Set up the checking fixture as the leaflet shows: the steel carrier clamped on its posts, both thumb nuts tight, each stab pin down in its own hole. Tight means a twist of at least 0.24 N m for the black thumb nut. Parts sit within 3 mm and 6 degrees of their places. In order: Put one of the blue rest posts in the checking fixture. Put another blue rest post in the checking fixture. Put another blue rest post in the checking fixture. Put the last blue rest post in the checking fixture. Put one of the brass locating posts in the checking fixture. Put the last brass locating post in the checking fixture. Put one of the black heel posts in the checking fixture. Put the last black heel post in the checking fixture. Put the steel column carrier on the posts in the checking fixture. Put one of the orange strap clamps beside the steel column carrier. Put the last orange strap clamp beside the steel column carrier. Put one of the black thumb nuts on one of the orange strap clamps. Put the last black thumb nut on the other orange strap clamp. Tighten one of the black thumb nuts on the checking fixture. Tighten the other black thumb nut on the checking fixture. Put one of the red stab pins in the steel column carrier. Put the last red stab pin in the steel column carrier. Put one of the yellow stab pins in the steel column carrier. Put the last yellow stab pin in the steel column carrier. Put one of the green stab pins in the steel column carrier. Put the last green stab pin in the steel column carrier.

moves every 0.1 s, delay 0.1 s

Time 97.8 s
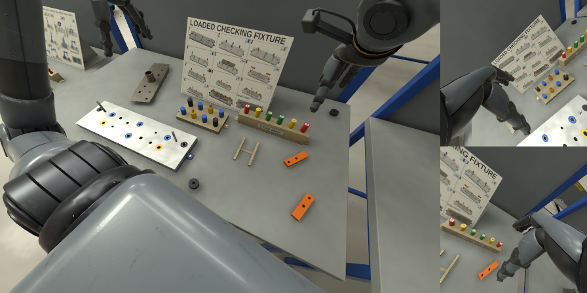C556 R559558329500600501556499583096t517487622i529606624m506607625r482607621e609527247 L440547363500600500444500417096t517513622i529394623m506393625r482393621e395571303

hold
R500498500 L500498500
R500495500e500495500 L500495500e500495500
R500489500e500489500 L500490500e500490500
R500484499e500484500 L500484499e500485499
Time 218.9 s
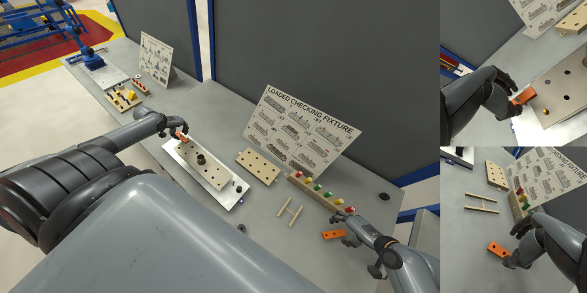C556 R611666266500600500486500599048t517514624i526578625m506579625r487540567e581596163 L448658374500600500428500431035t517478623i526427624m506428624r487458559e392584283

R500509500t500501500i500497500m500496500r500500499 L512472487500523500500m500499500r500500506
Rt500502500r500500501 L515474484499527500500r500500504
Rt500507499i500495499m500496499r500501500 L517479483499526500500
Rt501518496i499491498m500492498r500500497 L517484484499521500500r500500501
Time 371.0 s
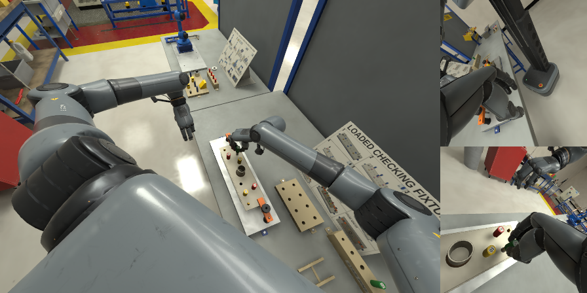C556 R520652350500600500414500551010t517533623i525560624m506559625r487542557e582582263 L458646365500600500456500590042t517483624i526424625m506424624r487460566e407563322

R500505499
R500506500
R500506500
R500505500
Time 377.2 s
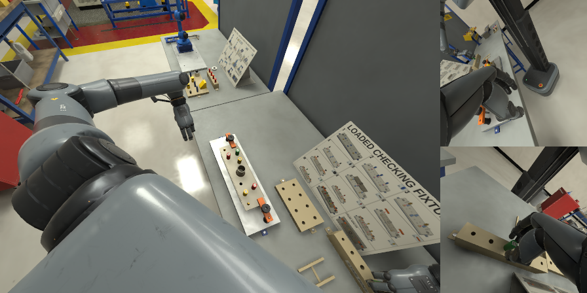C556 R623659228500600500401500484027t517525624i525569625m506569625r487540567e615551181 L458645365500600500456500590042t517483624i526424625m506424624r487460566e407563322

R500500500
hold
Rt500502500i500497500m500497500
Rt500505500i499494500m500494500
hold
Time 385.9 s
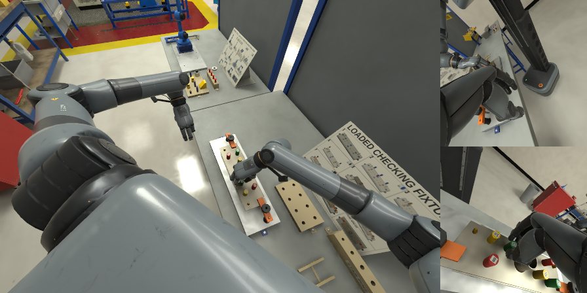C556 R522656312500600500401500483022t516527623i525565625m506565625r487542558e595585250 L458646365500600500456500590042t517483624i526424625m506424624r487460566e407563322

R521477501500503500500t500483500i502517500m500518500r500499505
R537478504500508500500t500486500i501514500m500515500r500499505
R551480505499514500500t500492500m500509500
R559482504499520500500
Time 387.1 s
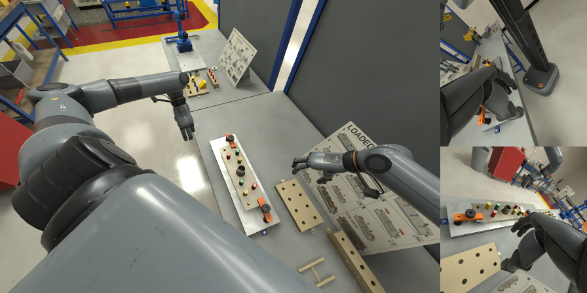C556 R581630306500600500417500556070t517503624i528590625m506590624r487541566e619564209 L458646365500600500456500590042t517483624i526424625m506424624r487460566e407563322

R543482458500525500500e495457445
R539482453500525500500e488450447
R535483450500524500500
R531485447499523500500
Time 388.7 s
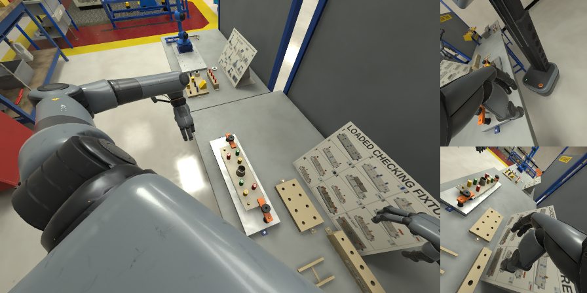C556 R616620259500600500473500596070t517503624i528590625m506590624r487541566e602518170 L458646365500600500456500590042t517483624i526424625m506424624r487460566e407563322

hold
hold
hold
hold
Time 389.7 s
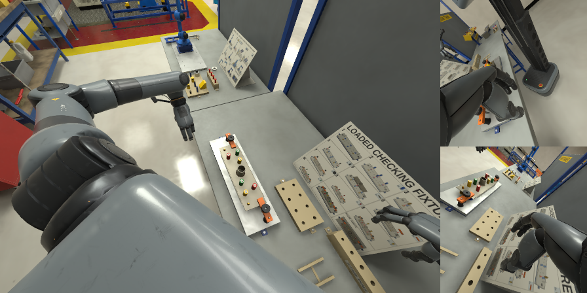C556 R615620259500600500473500596070t517503624i528590625m506590624r487541566e602518170 L458646365500600500456500590042t517483624i526424625m506424624r487460566e407563322

done
